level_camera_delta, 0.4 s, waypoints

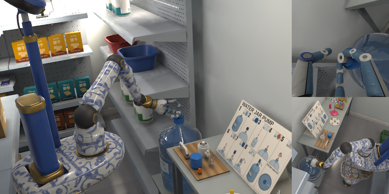R 107 921 1797, 87 47 15, -47 88 -7, 34, tips 0 -34 147, 19 8 147, -19 9 147. Camera 1001, -4 41 91, 100 9 0

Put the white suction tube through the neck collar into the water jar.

R500500500500500500499t500499500i501500500m500500500
